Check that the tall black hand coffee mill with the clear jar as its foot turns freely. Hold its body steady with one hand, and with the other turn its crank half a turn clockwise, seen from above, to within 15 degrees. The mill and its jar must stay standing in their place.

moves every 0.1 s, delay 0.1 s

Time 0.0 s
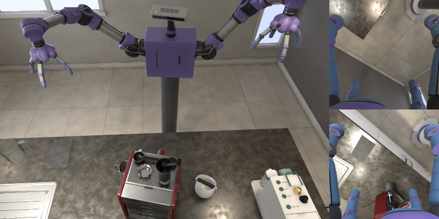C549 R337723517500600500600500494196t500390679i609500679m500609679r391500679 L645684523500600500400500506196t500610679i610500679m500390679r390500679

hold
Li503500499r497500499
Li513500495r487500495
Li523500489r477500489
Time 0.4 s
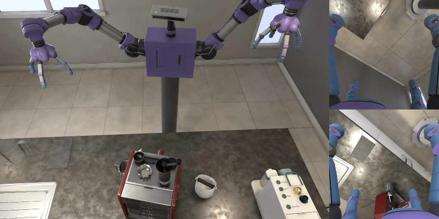C549 R337723517500600500600500494196t500390679i609500679m500609679r391500679 L645684523500600500400500506196t500610679i613500678m500390679r387500678

Li529500483r471500483
Li523500484r477500484
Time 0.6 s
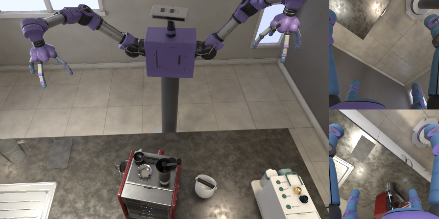C549 R337723517500600500600500494196t500390679i609500679m500609679r391500679 L645684523500600500400500506196t500610679i631500669m500390679r369500669

Li514500489r486500489
Li507500494r493500494
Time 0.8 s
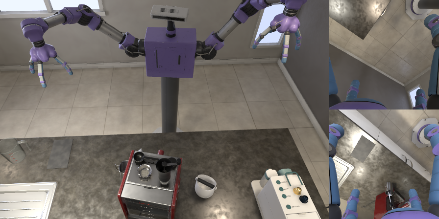C549 R337723517500600500600500494196t500390679i609500679m500609679r391500679 L645684523500600500400500506196t500610679i642500661m500390679r358500661

Li504500497r496500497
Rt500501500i499500500m500499500r501500500
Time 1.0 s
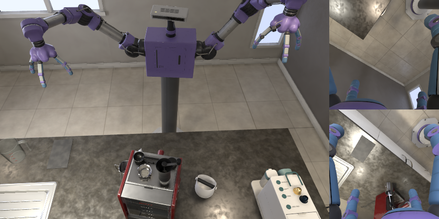C549 R337723517500600500600500494196t500390679i609500679m500609679r391500679 L645684523500600500400500506196t500610679i645500658m500390679r355500658

R502501491496497499500t500512500i488500500m500488500r512500500 L500503499498501502500
R506503476490494497500 L499508498494503505500
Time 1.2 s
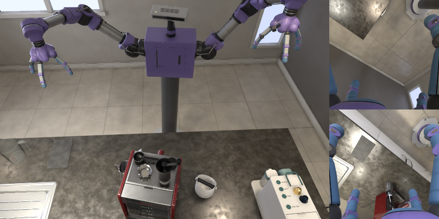C549 R338723515501600496600498497186t500397679i603500680m500603680r398500680 L645685522498600498400498507196t500610679i646500657m500390679r354500657

R509504466485491495500t500510500i489500500m500489500r511500500 L499511497491504508500
R511504462484491495500t500506499i490500499m500490499r510500499 L498511495490504508500
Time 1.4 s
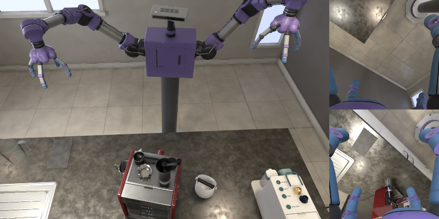C549 R340724509505599488600495502176t500402679i597500679m500597679r403500679 L645687522494600493401494510196t500610679i646500657m500390679r354500657

R511505461483491495500t500505500i489500500m500489500r511500500 L497509494490503508500
R511506461482492495500t500505500i489500500m500489500r511500500 L496509493490503508500
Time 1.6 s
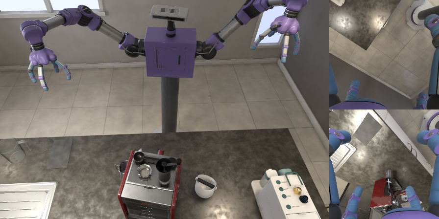C549 R342725500509597478599492509165t500406679i591500679m500591679r409500679 L644689520488598486401490512196t500610679i646500657m500390679r354500657

R511505462482493495500t500507500i488500500m500488500r512500500 L495509492489503508500
R512505462482493495500t500508500i489500500m500489500r511500500 L494508491489503507500
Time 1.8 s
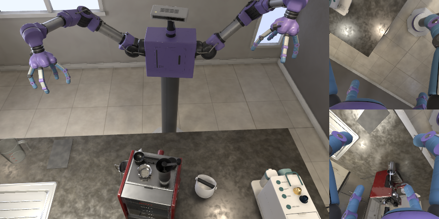C549 R345726492514593467598490516156t500409679i584500679m500584679r416500679 L643691518482596478402485516196t500610679i646500657m500390679r354500657

R513506461482493495500t500509500i489500500m500489500r511500500 L493507490489503507500
R513506462481493495500t500509500i488500500m500488500r512500500 L493507490489502507500
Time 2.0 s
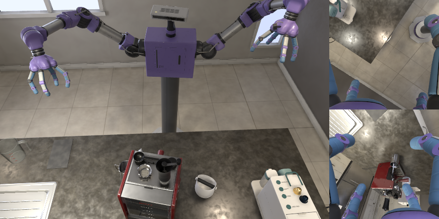C549 R348727483520588457597489522144t500415679i578500679m500578679r422500679 L641692516477593472403482519196t500610679i646500657m500390679r354500657

R513506464481493495500t500509500i495500500m500495500r505500500 L492507488489502508500
R513506465481494495500t500509500i495500500m500495500r505500500 L491507487489503508500
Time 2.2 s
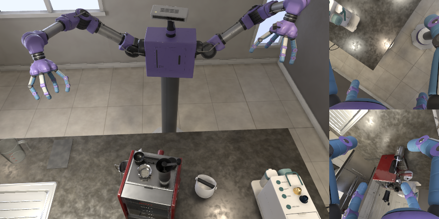C549 R351727476525581447595489529132t500420679i572500679m500571679r428500679 L639693513472589464405479522196t500610679i646500657m500390679r354500657

R514507465481495495500t500509500i497500500m500497500r503500500 L490506485489502507500
R515507467481495495500t500503500i499500500m500499500r501500500 L489505484489502507500
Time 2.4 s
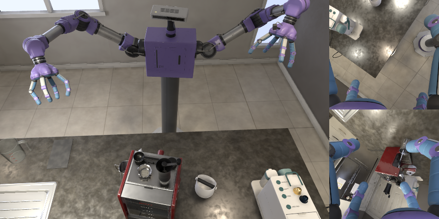C549 R354728468530572438593490534125t500426679i570500679m500570679r430500679 L637695509467584458406476525196t500610679i646500657m500390679r354500657

R516507470480495495500t500506499i485500498m500485498r515500498 L488504483489502507500
R516507471480496496500t500504500i499500500m500499500r501500500 L487504481489503507500
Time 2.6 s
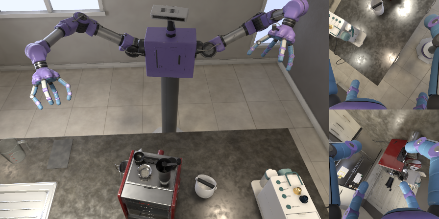C549 R358730461535563430592491539121t500428679i568500679m500568679r432500679 L634695506462579452408473529196t500610679i646500657m500390679r354500657

R517507473480497496500t500511499i486500498m500486498r514500498 L485504480489503508500
R518507475480498496500t500501501i506500501m500506501r494500501 L484503478489502508500
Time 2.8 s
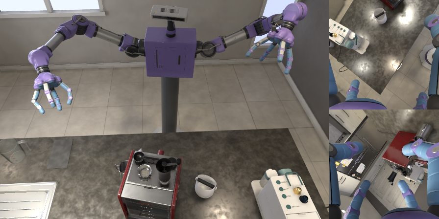C549 R361730455539551424591494542111t500433679i563500678m500563678r437500678 L631696501457573447410471533196t500610679i646500657m500390679r354500657

R518508478480500496500t500499500 L483502476489502508500
R519508481480501496500i508500501m500508501r492500501 L482501475490503507500
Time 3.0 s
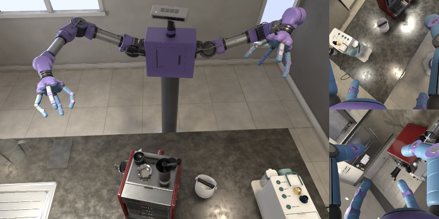C549 R365732450540539417590498543112t500433679i565500679m500565679r435500679 L627696496452566442412469537196t500610679i646500657m500390679r354500657

R520507485481502496500 L481501473490503507500
R521507488482504497500 L480501473490502507500
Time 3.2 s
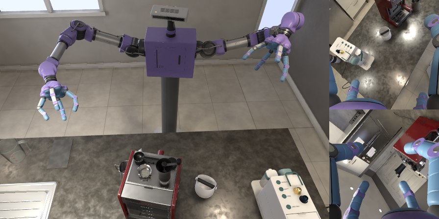C549 R370733447540527413591501542116t500432679i568500679m500568679r432500679 L623696490448559439415467541196t500610679i646500657m500390679r354500657

R521506491483505498500 L480501474491502507500
R521506494485506498500 L482500475492502506500
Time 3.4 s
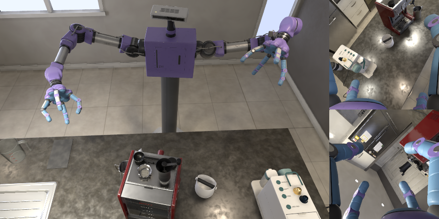C549 R374733445537515409592505538117t500432679i568500679m500568679r432500679 L619696484444552436417466544196t500610679i646500657m500390679r354500657

R520505498486507498500 L483500477493501505500
R522504500488508498500 L483499477493501505500
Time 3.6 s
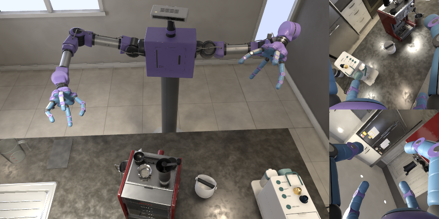C549 R378734444533506406594507533117t500432679i568500679m500568679r432500679 L615696480442547434419465547196t500610679i646500657m500390679r354500657

R524504501489508498500 L482499476493501505500
R523503502491508498500 L483499477493502504500
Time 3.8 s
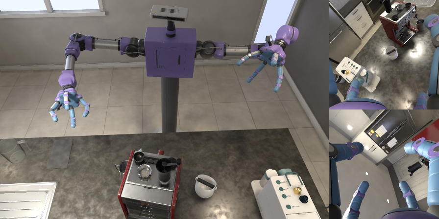C549 R383734444527498404596508527117t500432679i568500679m500568679r432500679 L612696475440541432420465549196t500610679i646500657m500390679r354500657

R518501501494506499500 L485499482495502504500
R516501501497504500500 L489499486496501503500
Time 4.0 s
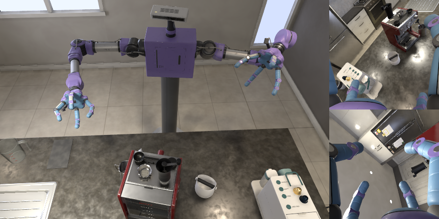C549 R386735444522493403597508521117t500432679i568500679m500568679r432500679 L608696470437536431422465552196t500610679i646500657m500390679r354500657

R515501501499503500500 L491500489497500502500
R514501499499503500500 L491500488497500502500
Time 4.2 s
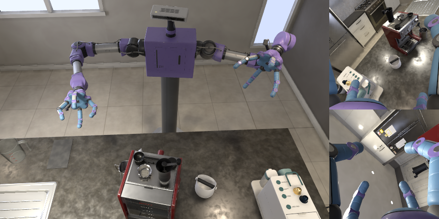C549 R390735445520492402598509519117t500432679i568500679m500568679r432500679 L606696468437534431423465553196t500610679i646500657m500390679r354500657

R515500497499503500500 L489500487496500503500
R519500494500503500500 L487499485495501504500
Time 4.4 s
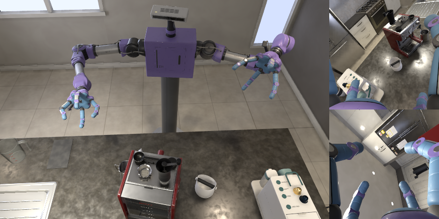C549 R391735445517491402598509516117t500432679i568500679m500568679r432500679 L604695465436531430424465554196t500610679i646500657m500390679r354500657

R527501493501502501500 L486500483495501504500
R533501492501501502500 L485500481495501504500
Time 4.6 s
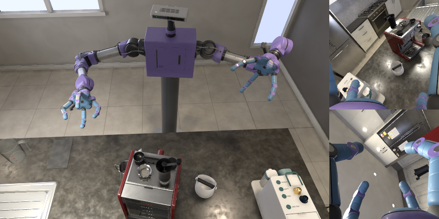C549 R395735444515492401599509514117t500432679i568500679m500568679r432500679 L601695462434526429425464556196t500610679i646500657m500390679r354500657

R531499492502500503500 L485499481495500504500
R528499490503500503500 L484499482495500504500
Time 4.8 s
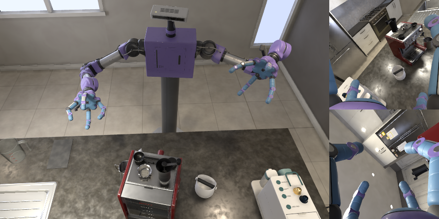C549 R402735442515493401598511514117t500432679i568500679m500568679r432500679 L598695458433522429426464558196t500610679i646500657m500390679r354500657

R527500489503499503500 L484499482495501504500
R529499487504498504500 L484500481495501504500
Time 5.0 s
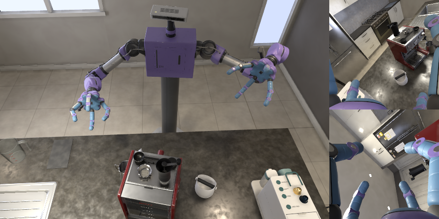C549 R408735440516496401598513515117t500432679i568500679m500568679r432500679 L594695454432518428428464559196t500610679i646500657m500390679r354500657

R530499484505497505500 L483499480495500504500
R533498482505496506500 L482499480494500505500
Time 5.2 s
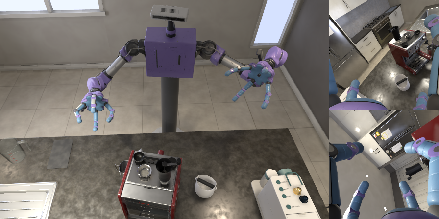C549 R415735437518500402597516518117t500432679i568500679m500568679r432500679 L591694449432513428429465561196t500610679i646500657m500390679r354500657

R536498480506496507500 L481499480494500505500
R538497478507496507500 L480499478494500505500
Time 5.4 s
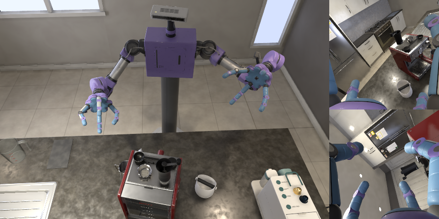C549 R422734433521505402595521521117t500432679i568500679m500568679r432500679 L587694445431508428430465563196t500610679i646500657m500390679r354500657

R541497475508495508500 L478499475493500506500
R544496474509494509500 L475499474493500507500
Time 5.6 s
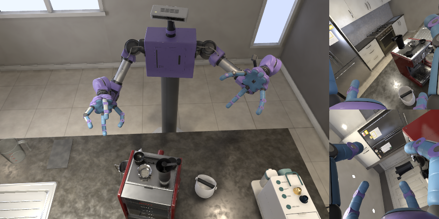C549 R431734428524511404593525526117t500432679i568500679m500568679r432500679 L582693440431501428432465564196t500610679i646500657m500390679r354500657

R547496473510493509500 L474499475493499506500
R547496472510494509500 L473499474493499506500
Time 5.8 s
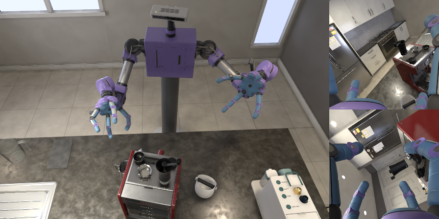C549 R442733422528520406590529533117t500432679i568500679m500568679r432500679 L577693434431495428433465566196t500610679i646500657m500390679r354500657

R547495473511494510500 L473498474493499507500
R547495473511494510500 L472498474493499507500
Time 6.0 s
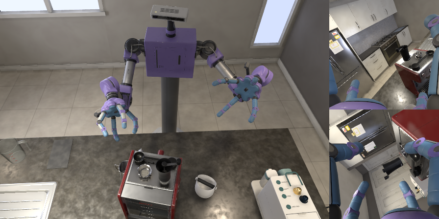C549 R452733417530529409586533539117t500432679i568500679m500568679r432500679 L571692429432488428435466567196t500610679i646500657m500390679r354500657

R547495473512495511500 L472498475493498506500
R548496474512495511500 L472498476494498506500
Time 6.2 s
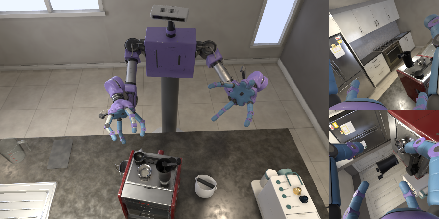C549 R462732411531539413581536546117t500432679i568500679m500568679r432500679 L565692423433481428435466568196t500610679i646500657m500390679r354500657

R549495475512495511500 L472498476494497506500
R549496475512496511500 L471499476495497506500
